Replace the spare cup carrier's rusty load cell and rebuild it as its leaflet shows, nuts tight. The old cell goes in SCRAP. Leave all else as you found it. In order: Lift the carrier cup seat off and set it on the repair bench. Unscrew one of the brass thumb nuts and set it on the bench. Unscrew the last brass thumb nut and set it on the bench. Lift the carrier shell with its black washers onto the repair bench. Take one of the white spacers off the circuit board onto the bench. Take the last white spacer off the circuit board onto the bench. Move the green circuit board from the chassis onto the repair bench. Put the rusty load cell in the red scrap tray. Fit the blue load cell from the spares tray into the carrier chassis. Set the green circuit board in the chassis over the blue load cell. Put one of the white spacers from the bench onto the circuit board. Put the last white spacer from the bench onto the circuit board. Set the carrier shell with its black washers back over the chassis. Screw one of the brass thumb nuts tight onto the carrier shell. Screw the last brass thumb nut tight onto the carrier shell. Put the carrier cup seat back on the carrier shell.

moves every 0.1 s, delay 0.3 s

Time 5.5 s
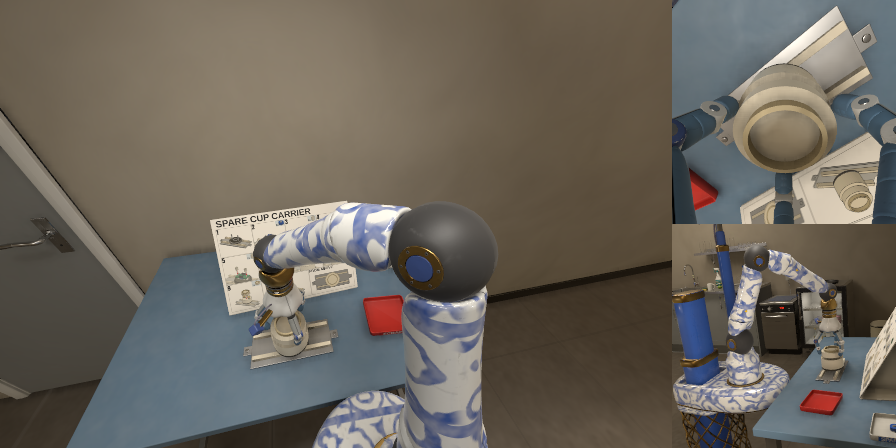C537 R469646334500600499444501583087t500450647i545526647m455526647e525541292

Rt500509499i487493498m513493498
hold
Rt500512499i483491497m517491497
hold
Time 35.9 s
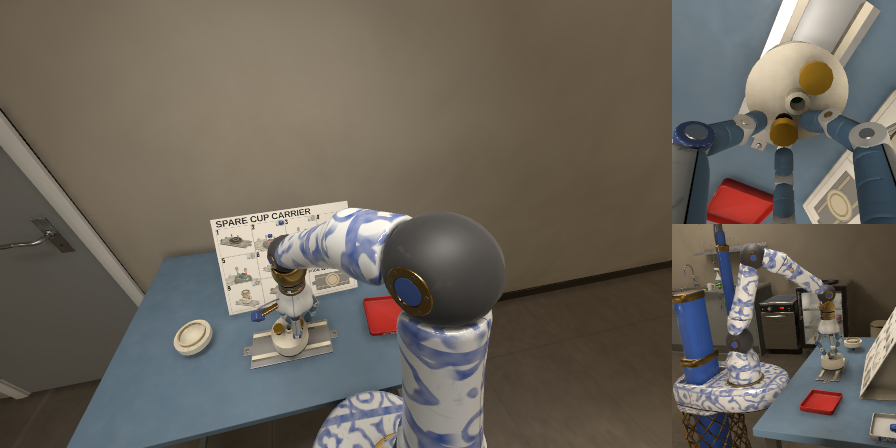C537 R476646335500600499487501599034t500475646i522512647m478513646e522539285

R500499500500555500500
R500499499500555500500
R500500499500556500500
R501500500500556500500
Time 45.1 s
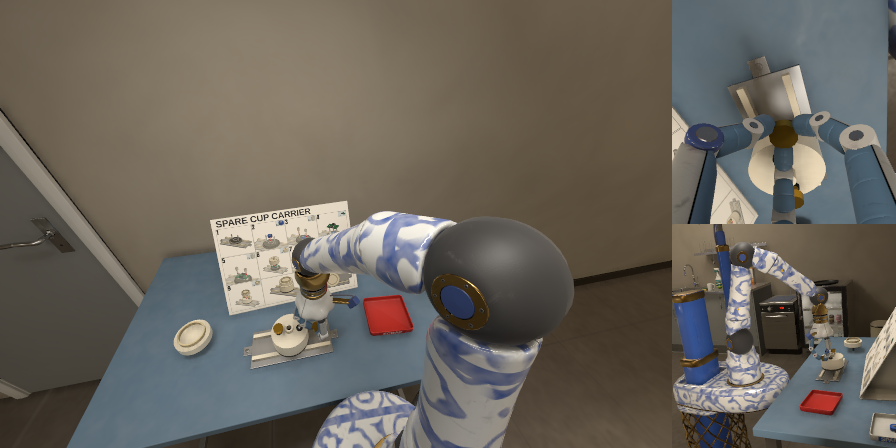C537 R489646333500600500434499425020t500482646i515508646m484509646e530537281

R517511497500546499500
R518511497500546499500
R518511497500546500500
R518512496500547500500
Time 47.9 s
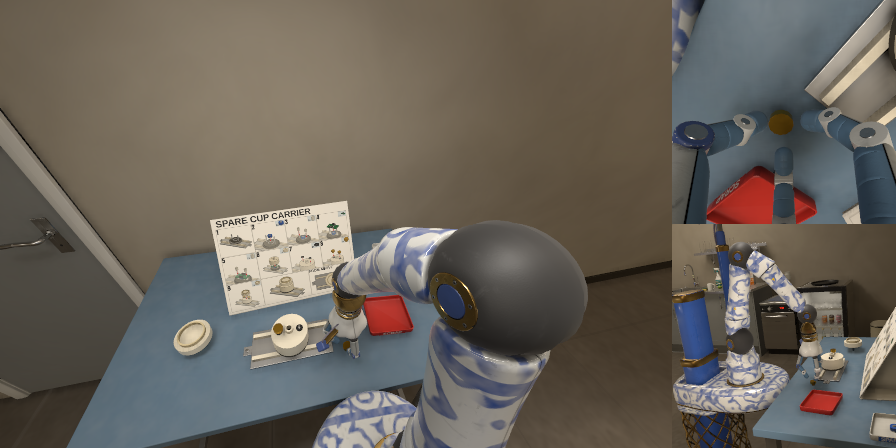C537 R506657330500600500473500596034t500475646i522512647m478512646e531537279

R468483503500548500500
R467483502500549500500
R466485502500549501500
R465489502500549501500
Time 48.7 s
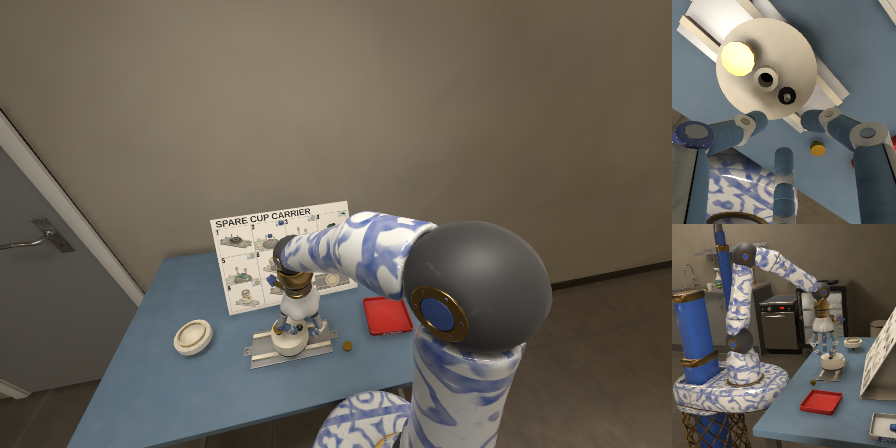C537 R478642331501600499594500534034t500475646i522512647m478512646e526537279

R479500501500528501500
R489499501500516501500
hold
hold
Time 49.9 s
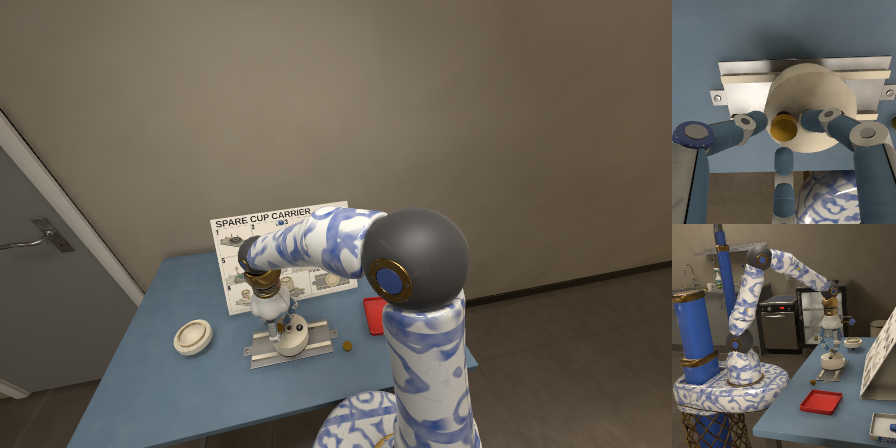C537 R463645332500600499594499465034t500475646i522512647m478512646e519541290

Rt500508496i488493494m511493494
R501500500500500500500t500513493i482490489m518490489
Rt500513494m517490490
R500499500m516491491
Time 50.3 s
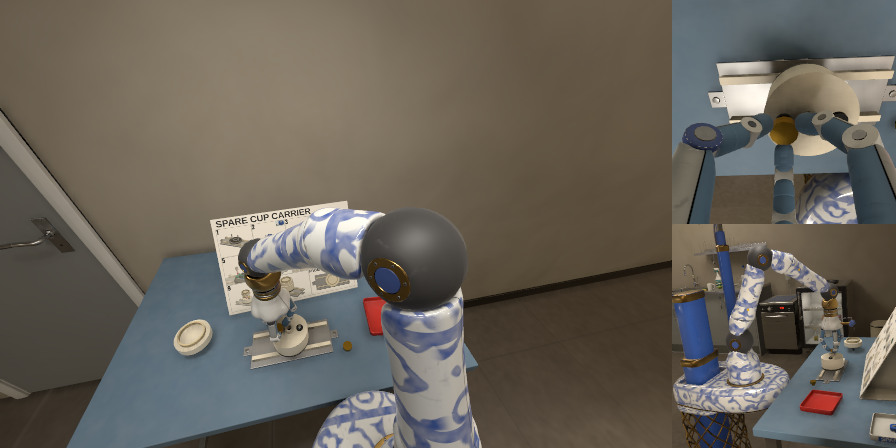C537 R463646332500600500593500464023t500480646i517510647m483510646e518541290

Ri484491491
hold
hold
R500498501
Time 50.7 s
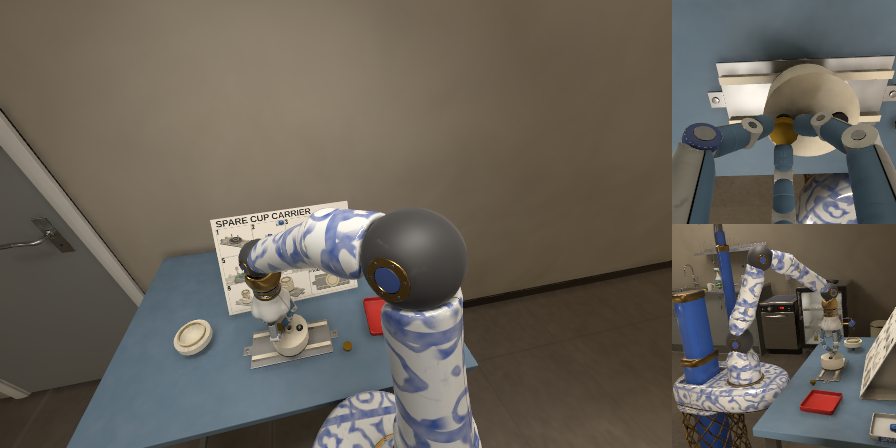C537 R463646332500600500593500464020t500482645i516509645m485508645e518541290

hold
hold
R500498500500476500500
R500498500500451500500
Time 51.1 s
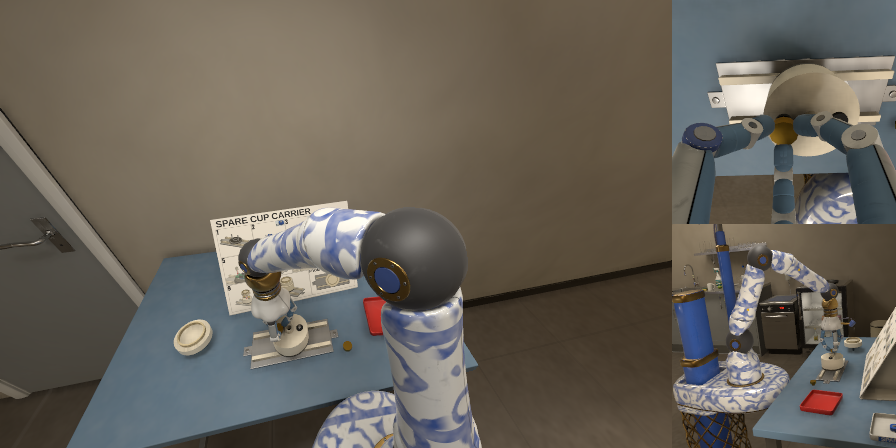C537 R463646332500600499593500464020t500482645i516509645m484509645e518541290

R501498500500443500500
R501498500500444501500i485489491m517492491
R500498500500444500500e508502509
R500498500500443500500
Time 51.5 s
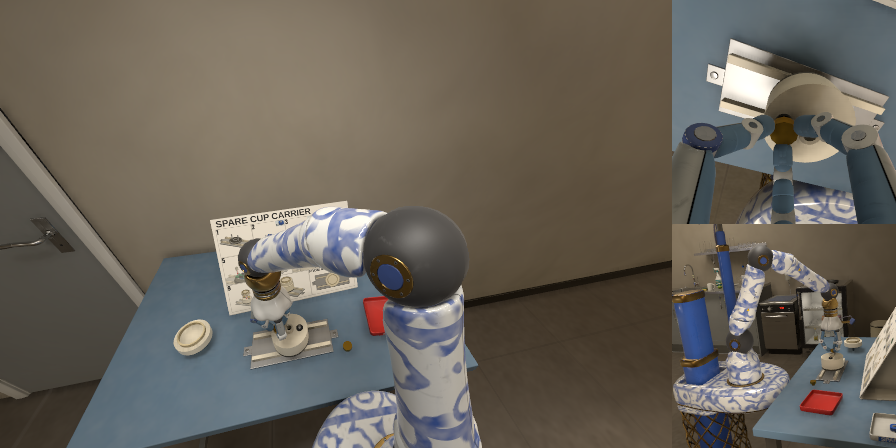C537 R463646332500600499600500501020t500482645i515510645m484508645e519541291

R500499501500443500500
R500499500500444500500
R500498500500444500500
R500498500500444500500e510504512
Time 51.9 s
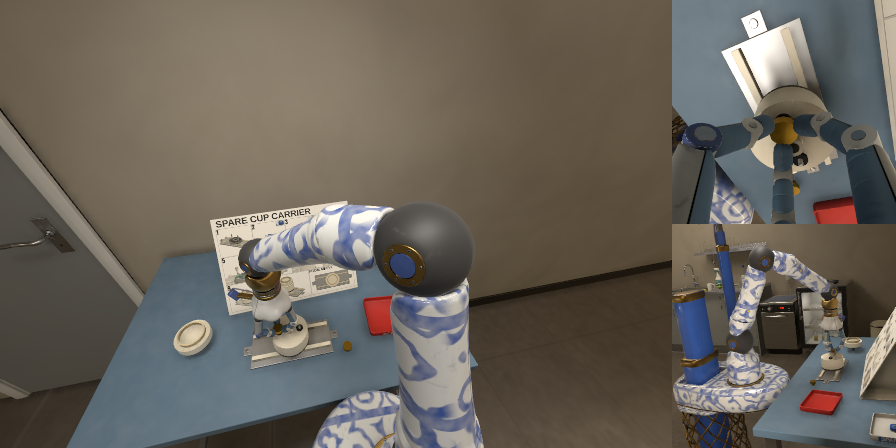C537 R463646332500600500555500584020t500482645i515509646m484508645e522542294

R500498500500443500500
R500498500500443500500
R500499500500443500500
R501498500499443500500e514510518
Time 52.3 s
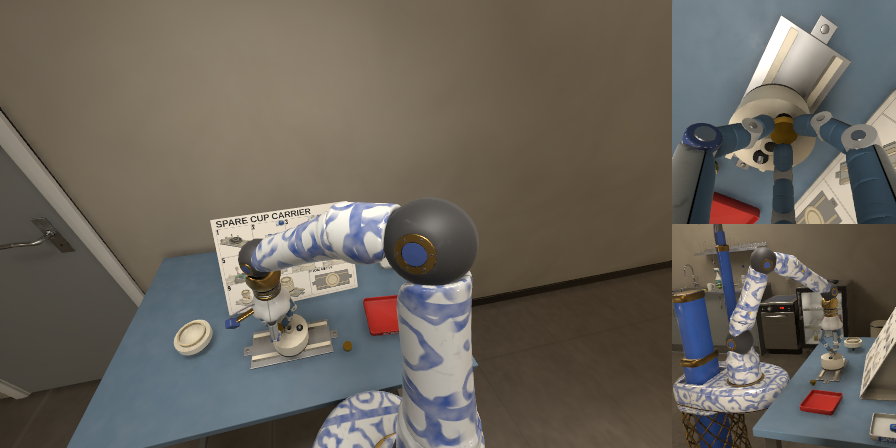C537 R463646332500600500471500596020t500482645i516509646m484508645e525544298

R501498500500443500500
R501499500500443500500
R501498500500444500500e513514522
R501498500500443500500
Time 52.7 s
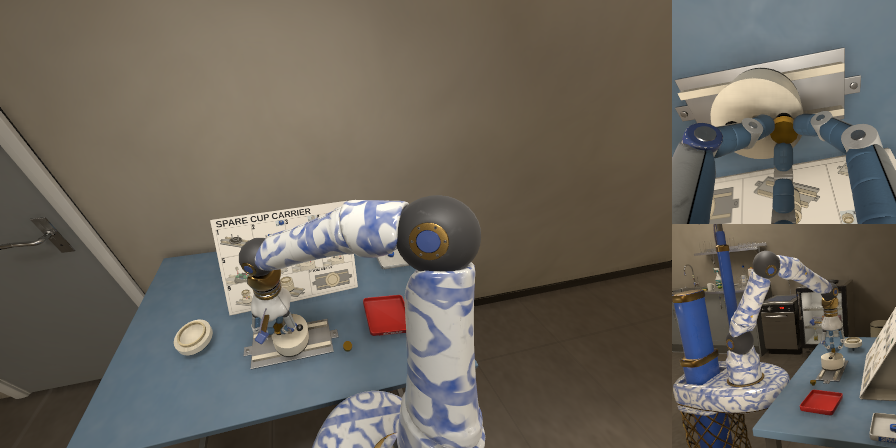C537 R463646332500600499408500539020t500482645i516509646m485508645e530547305

R501499500500443500500i484488490m516492491
R501499500500443500500e511520522
R501499500500443500500
R501499500500444500500
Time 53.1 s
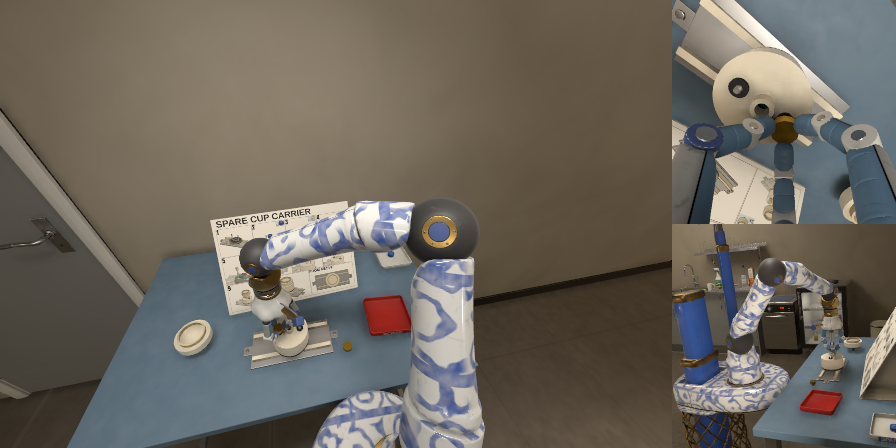C537 R463646333500600500411499454020t500483645i516509646m485509645e536553314

R501502501501444499500t500503499i489495495m510494495e507524521
R501502501501444499500t500504498i488494494m512494494
R501502501500443500500t500505498i488493493m513493493
R501502501500443500500t500506497i487493492m514493492
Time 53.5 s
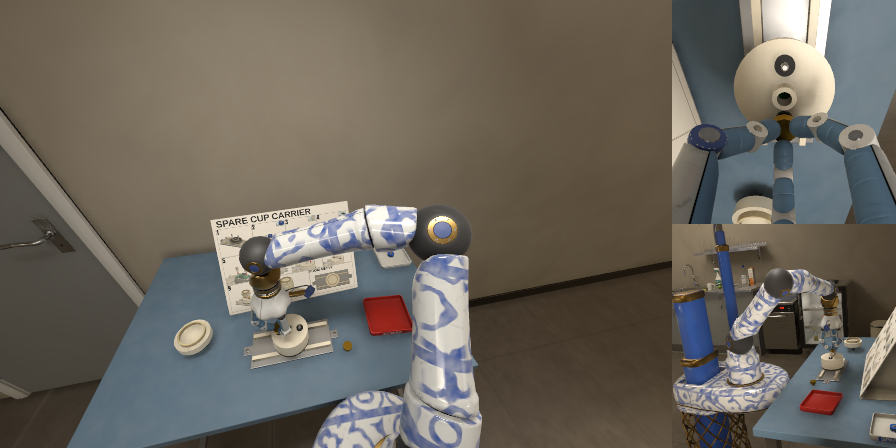C537 R463645333500600499479499402012t500488643i513507644m487507644e541561323

R501502501500444500500e503525517
R500502501501444499500
R500502501501443499500t500502499i493495495m510497495
R500502501500447500500t500494502i503501500m501503500e500523512
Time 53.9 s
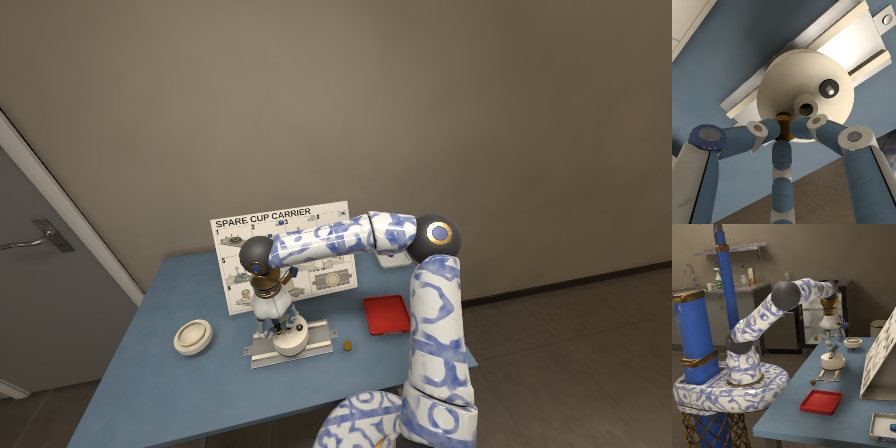C537 R463645333500600499562500422012t500487643i512507644m486506645e544571331

R501502501500467500500t500488503i510505502m494507502
Rt500487503i511506503m492508502
Rt500488503m492509503
Rt500496501i504502501m495505501
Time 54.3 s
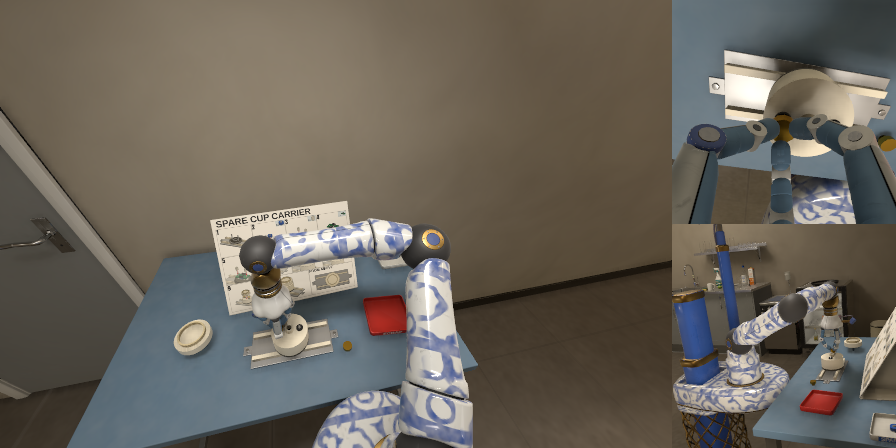C537 R463645333500600499599500489014t500486644i512507644m485505645e544582337

Rm499501500
Rt500501500
R499501499t500501500m501499500
hold
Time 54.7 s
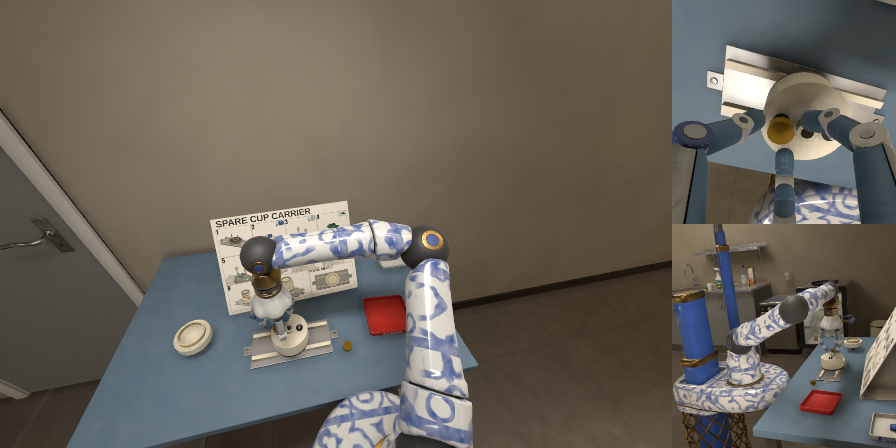C537 R463645333500600499600500493037t500473647i522513647m477514647e544583338

hold
hold
R500500499500524500500
R500500499500549500500e500482491
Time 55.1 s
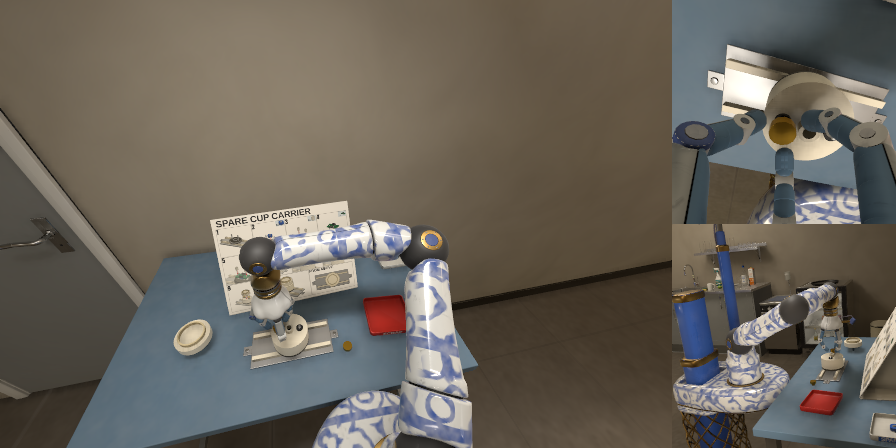C537 R463646333500600499600500493036t500474647i522513647m478513647e544583338

R501500499500557500500
R501500500499557500500
R500499500499557500500e498478485
R499499500500557500500
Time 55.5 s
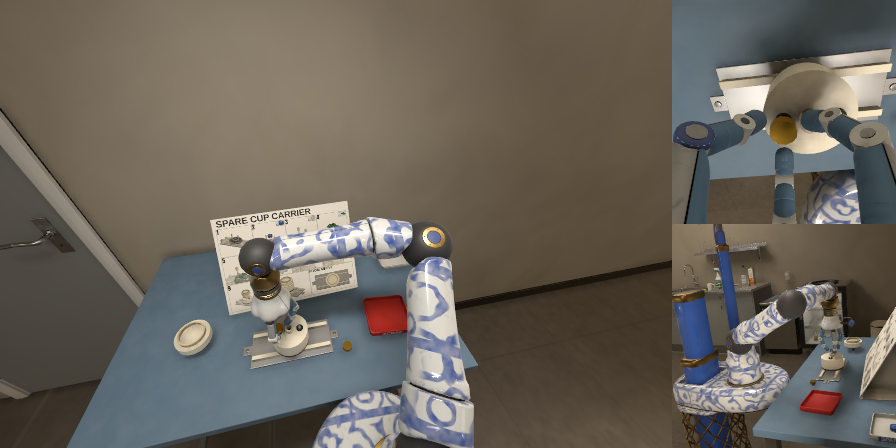C537 R463646332500600500585500448036t500474647i522513647m478513647e544579336

R500500500500558500500e495477483
R500500500500558500500
R500499500500557500500
R500499500500557500500e493479481
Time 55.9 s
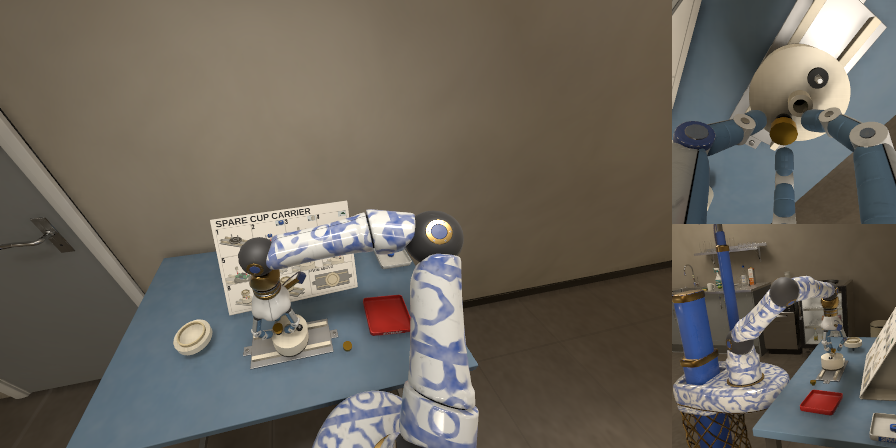C537 R463646332500600500514499401036t500474647i522513647m478513647e543568329

R500500500500557500500
R500500500500557500500
R500499499500556500500e490483479
R500499499500557501500
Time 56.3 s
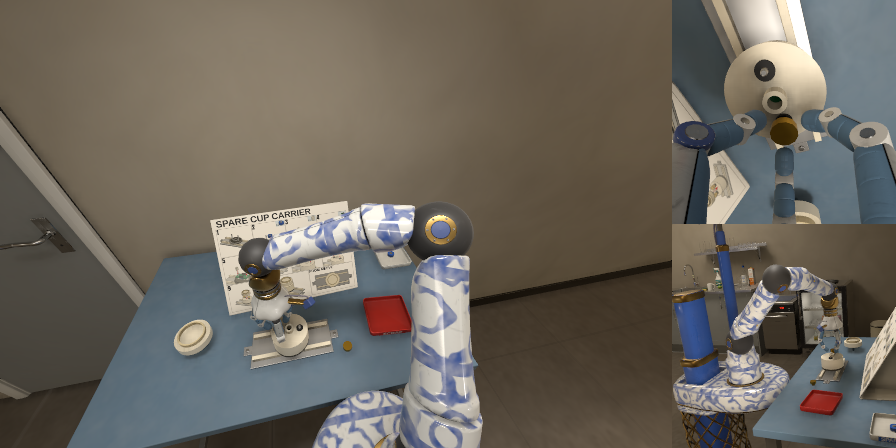C537 R463646332500600499432500427036t500474647i522513647m478513647e539558321

R500500500500557501500
R500500500500557500500
R500500500499557500500e488491484
R500500500500557500500
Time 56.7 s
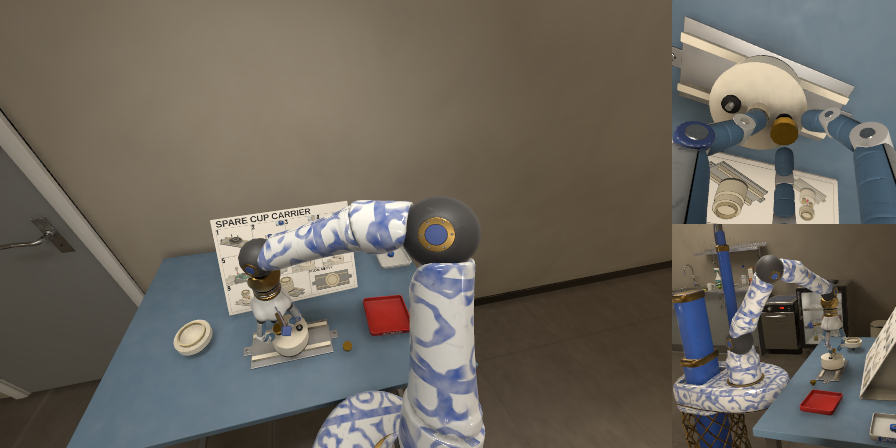C537 R463646332500600500400500507036t500474647i522513647m478513647e534550311

R501500500500557500500
R500499500500557500500
R500499500500557500500e492496489
R500500500500557500500
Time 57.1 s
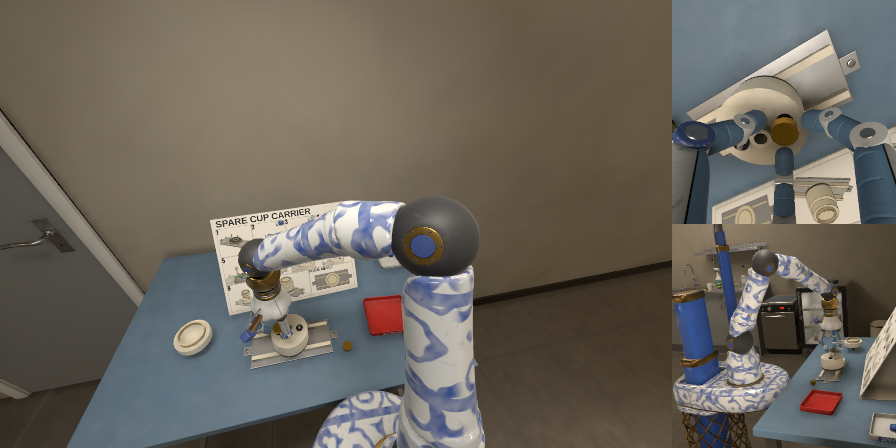C537 R463646332500600500442500581036t500474647i522513647m478513647e528545302

R500500500500557500500
R500500500500557500500
R500500500500557500500
R500500500500557500500
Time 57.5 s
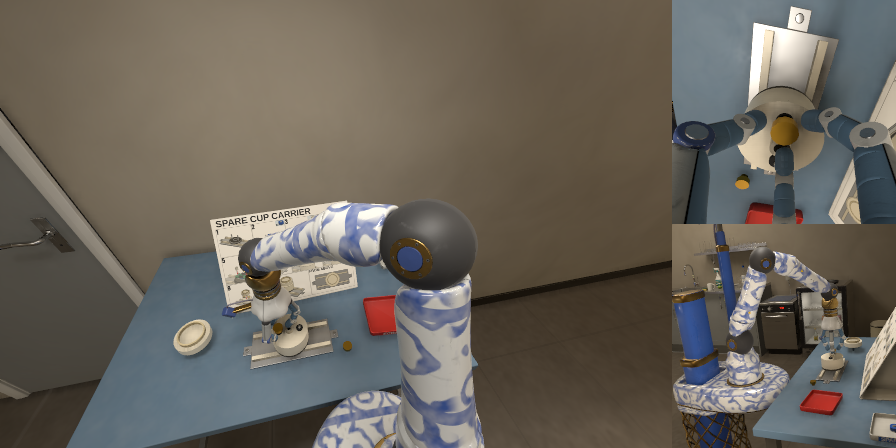C537 R463646332500600499516501599036t500474647i522513647m478513647e524543297

R500500500500557500500
R500500500500558500500t500504500i497499500m502498500e496498495
R500500500500557500500t500509500i492496500m507495500
R500500500500553499500t500503499i498499499m502498499
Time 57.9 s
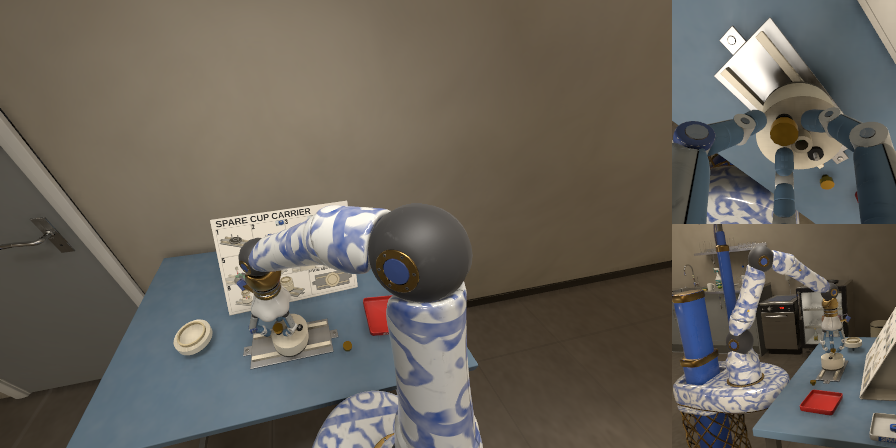C537 R463646332500600499591500541036t500474647i522513647m478513647e520542293

R500499499500532499500t500507497i491495496m509495496
R500499499500511500500t500501500i496498500m504498500
R501500500t500499501i501501501
Rt500503499i495498498m504498499
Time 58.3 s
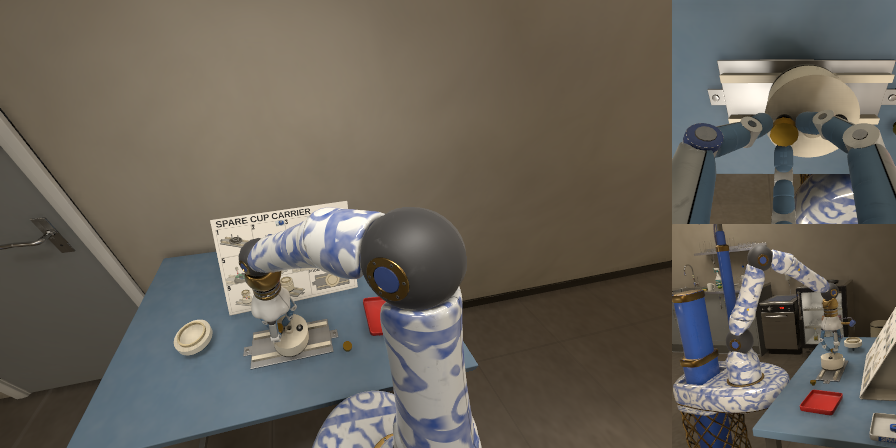C537 R463646332500600499593499462025t500480646i518510646m482510646e518541290

R500500500500495500500t500509496i489494494m510494494
R500500500501475500500t500510495i488493493m511494493
R500500500501454500500t500511495i487492493m512493493
R500499500500445500500t500511495i487491493m513493493e506502508
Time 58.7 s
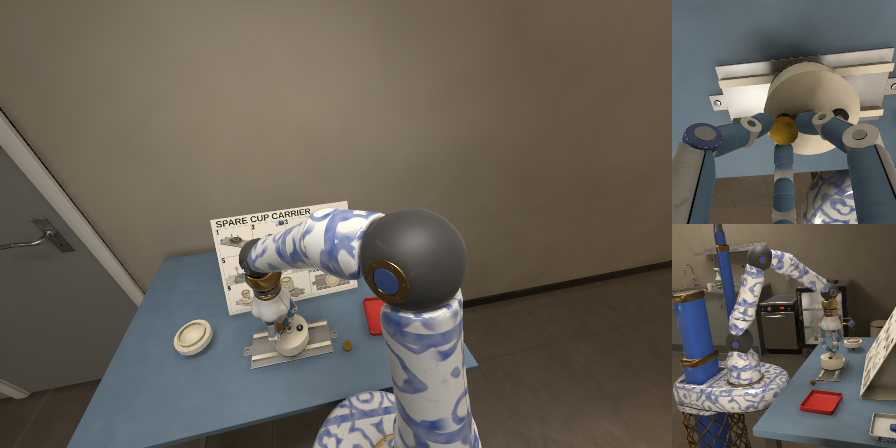C537 R463646332500600499591500459022t500480646i517510646m484509647e518541290

R500499500500443500500t500512495i485490492m515492492
R500499500500442500500t500514494i484489491m517492491
R500499500500443500500i483488490m518491490
R500499500500443500500
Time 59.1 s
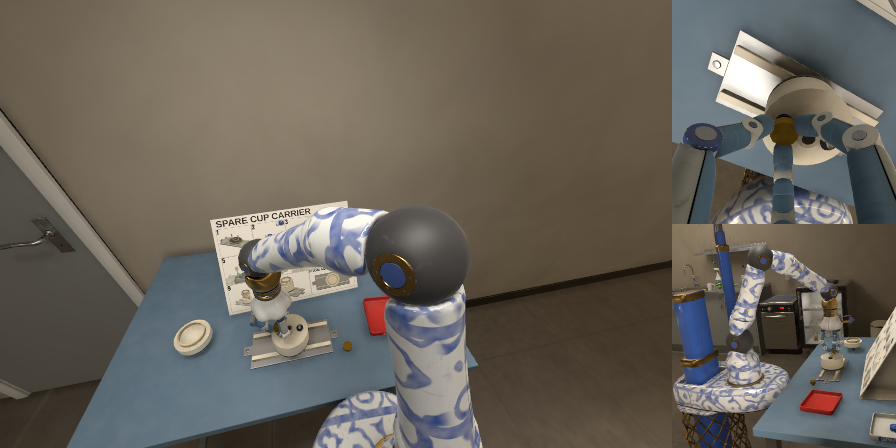C537 R463646332500600500596500527020t500482646i516510646m484508646e520541291

R500499500500442500500e509503511
R500499500500443500500
R500499500500443500500
R500499500500443500500
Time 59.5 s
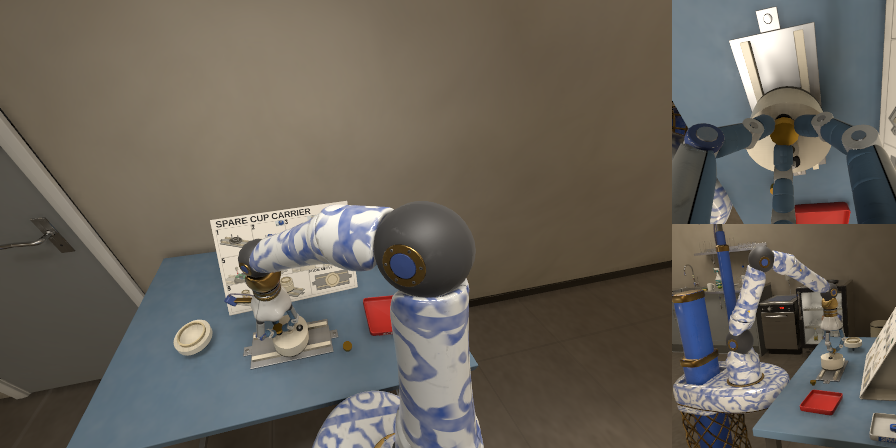C537 R463646332500600500540500592020t500482646i515510646m484508646e522542294

R500499500499443500500e511507515
R500499500500442500500
R500499500500443500500i484487490m519492489e513509517
R500499500500443500500
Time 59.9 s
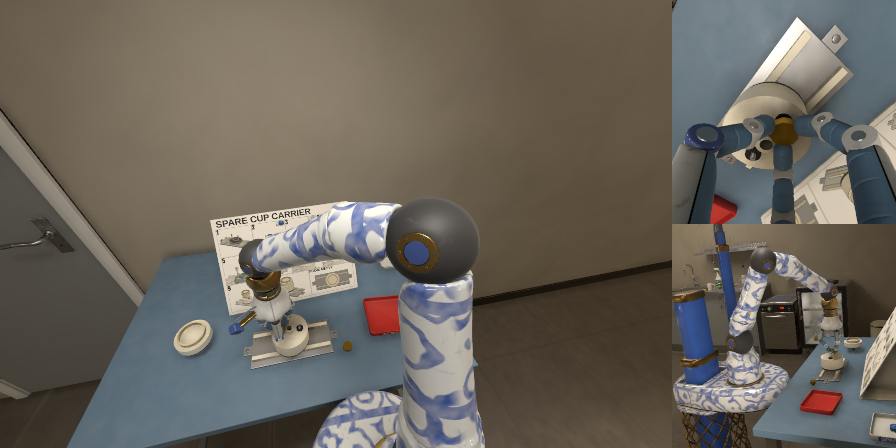C537 R463646332500600500465500594020t500482646i515510646m484508646e526544299

R500499500500442500500
R500499499500443500500e514514521
R501499499500443500500
R501498500500443500500
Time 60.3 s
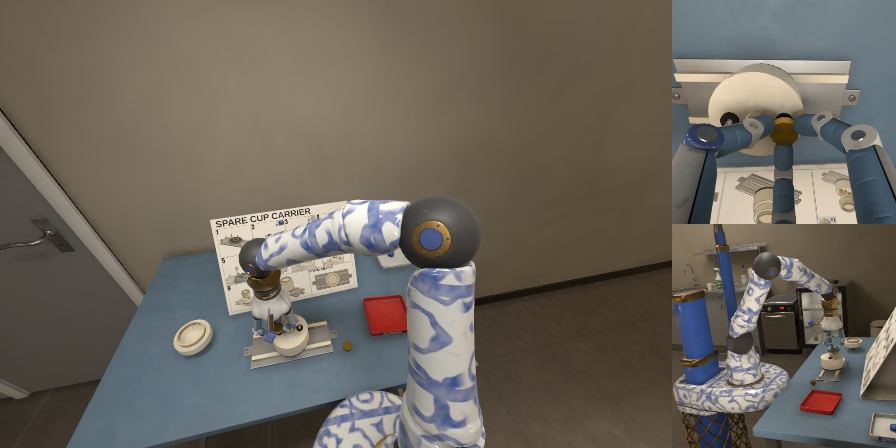C537 R463646332500600500402500520020t500482646i516509646m485508646e532548307

R501498500500443500500e512519523
R501499500500443500500
R501499500501443500500
R501498499501443500500e508523520
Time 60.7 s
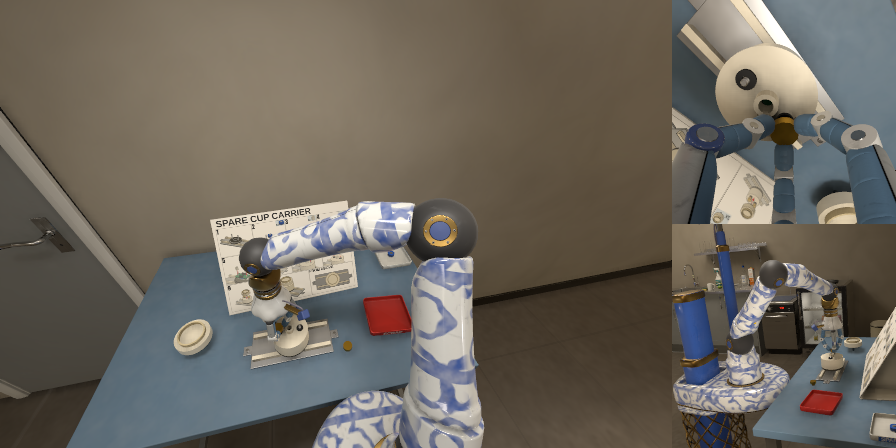C537 R463646333500600499422499437020t500482646i516509646m485509646e538554316

R501498500500443500500
R501498500500443500500
R501498500501443500500
R501498500501443500500e503524516
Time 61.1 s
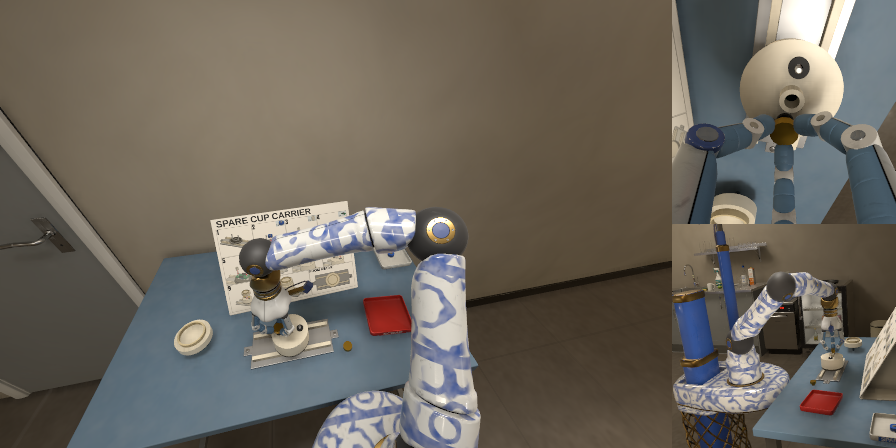C537 R463646332500600499499499400020t500482646i516509646m485509646e542564326

R501498500500442499500t500511495i488490493m514493492
R501498501500443499500t500504498i496497498m505497498
R501498501500448500500t500499500i501500500m500501500e501521511
R501499500500468500500t500499500i502501500m500501500
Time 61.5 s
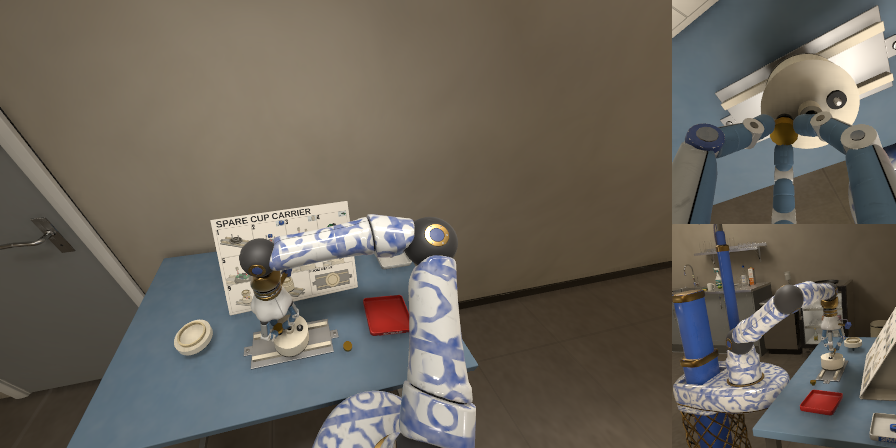C537 R463646332500600500577500436020t500482646i515509646m484509646e544575333

R501499500500489500500t500499499m500502499
Rt500499499i503502500m499502499
Rt500496499i504502500m497502499
Rt500495500i504502500m496502500
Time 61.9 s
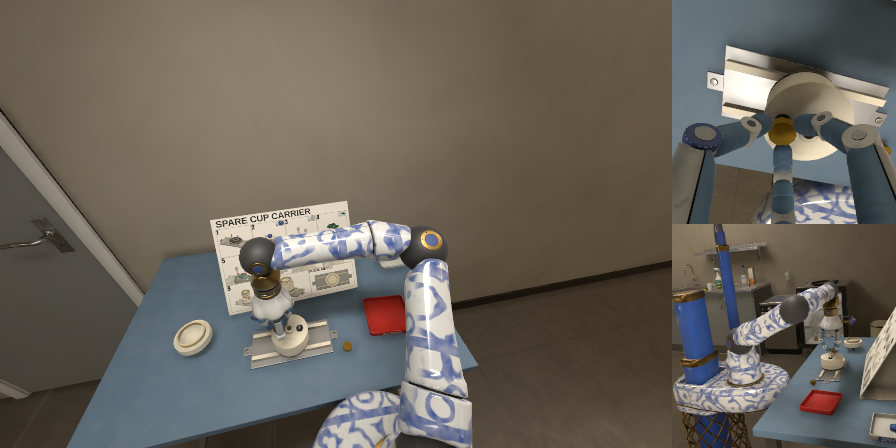C537 R463646332500600499600500493024t500479647i517510646m482510647e544583338

R500500500500506500500m497502501
R500500500500527500500t500499501i502501501
R500500499500547500500e499482490
R500500499500555500500
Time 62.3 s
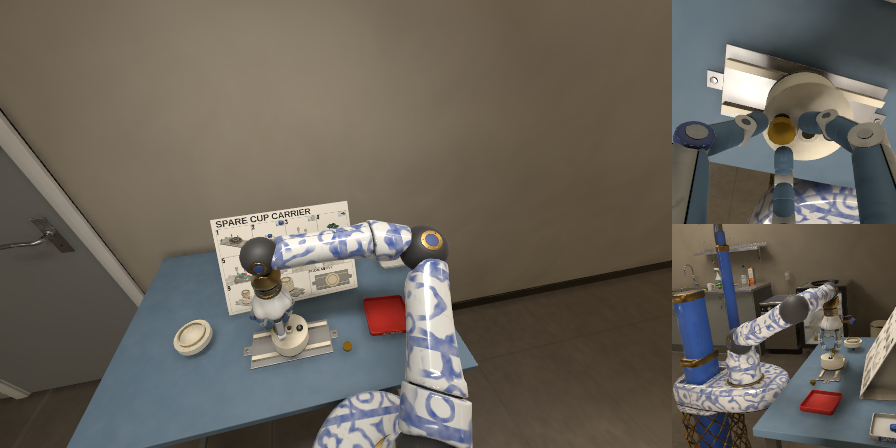C537 R463646333500600499600500492032t500475646i520512646m479512646e544583338

R500500500500558500500
R500499500500557500500e498478486
R500499500500557501500
R500500500500557501500
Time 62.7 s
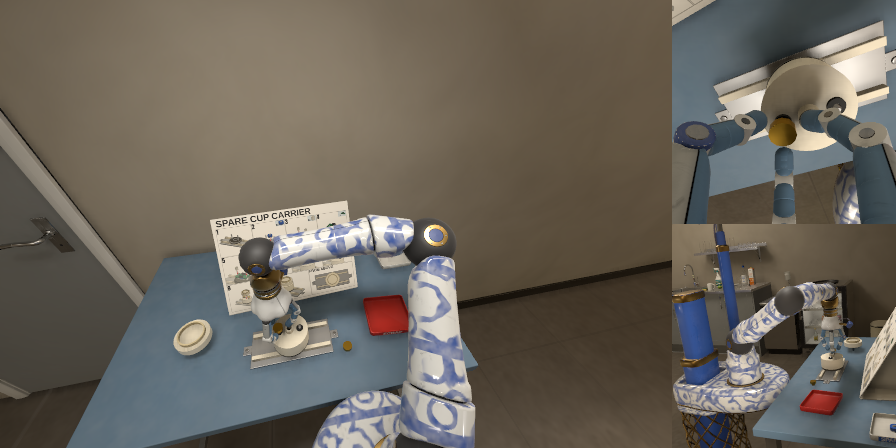C537 R463646333501600500570499429035t500475647i522513647m478513647e544576334

R500500499499557500500
R500499500499557500500e492480482
R500499500500557500500
R500500500500557500500
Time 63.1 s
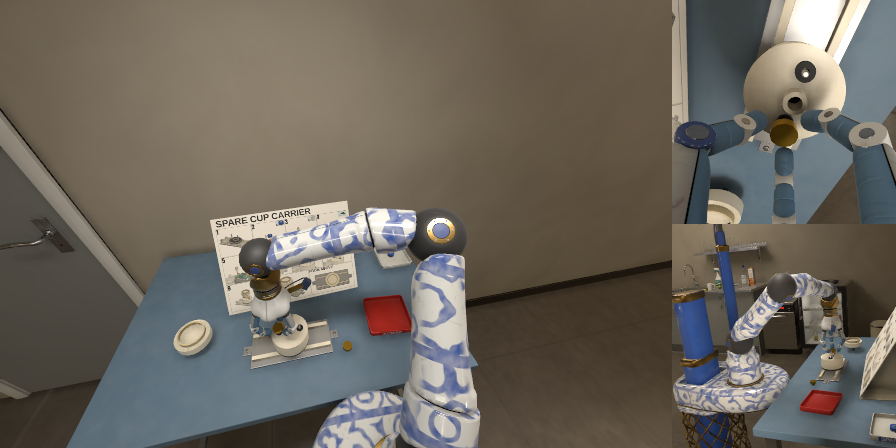C537 R463646332500600500489500401035t500475647i522513647m478513647e542565327

R499500499500557500500e489481480
R500499500500557500500
R500499500500557500500
R500500500500557500500e488486480
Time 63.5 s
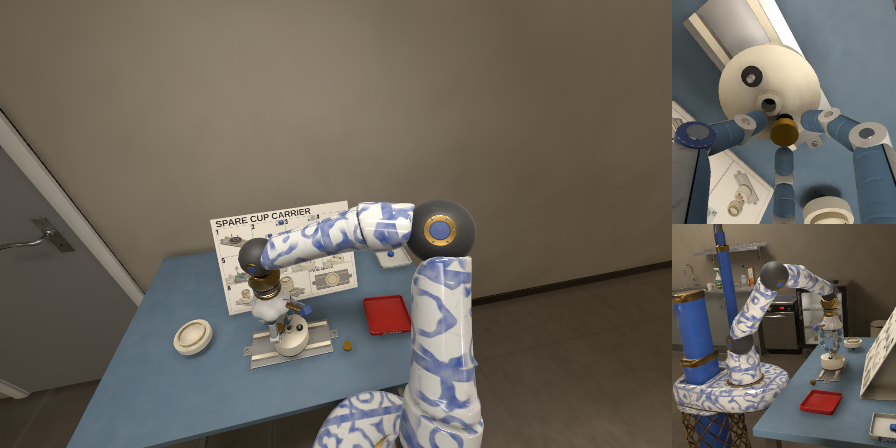C537 R463646333500600500416500446035t500475647i522513647m478513647e538555317

R500500500500558501500
R500500500500557501500
R500500499500557500500e489492484
R500500500500557500500
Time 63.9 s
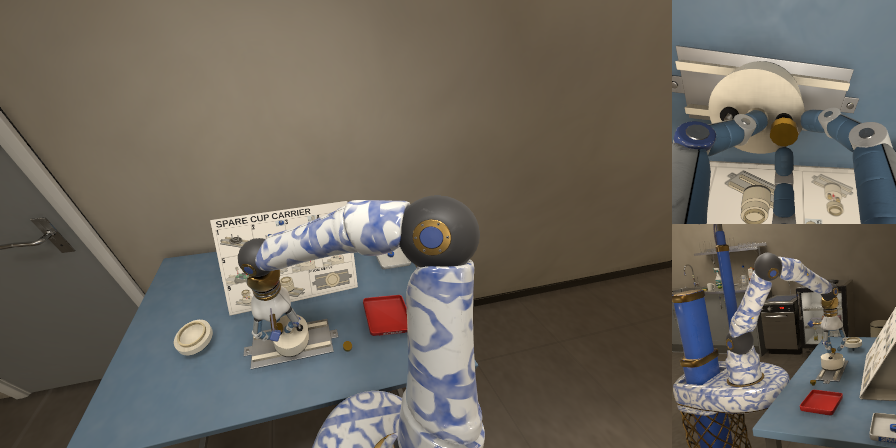C537 R463646332500600500405500530035t500475647i522513647m478513647e532548308

R500499501500557500500
R500499500500556500500
R500500500500556500500
R500500500500557500500e494497492
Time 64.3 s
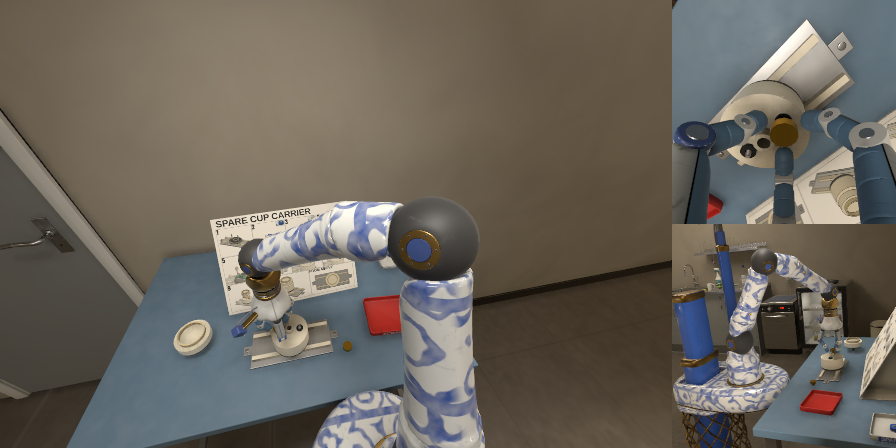C537 R463646332500600500464500593035t500475647i522513647m478513647e527544300

R500500499500557500500
R501500500500557500500
R500500500500557500500
R500500500500558500500
